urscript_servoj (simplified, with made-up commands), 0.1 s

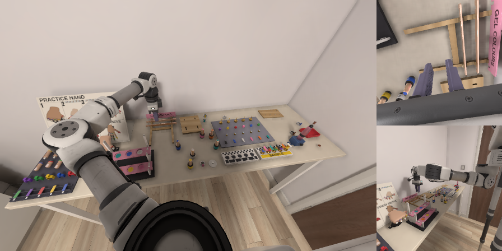R joints -48 99 92 82 80 89 57, 822 71 147, 0 0 -100, 100 -1 0, 24. Torso joints 633. Base. Head -10 45. Camera 250 -14 627, 70 -12 -71, -17 -98 0
servoj([-0.8399, 1.7328, 1.6096, 1.4312, 1.4048, 1.5608, 0.9898])
rq_move(200)
set_torso([0.633])
set_base([0.000, 0.000, 0.0000])
set_head([-0.1749, 0.7839])

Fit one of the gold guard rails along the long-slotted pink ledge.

servoj([-0.6742, 1.6868, 1.6476, 1.2391, 1.4359, 1.5366, 1.0296])
rq_move(206)
set_base([0.000, 0.000, 0.0001])
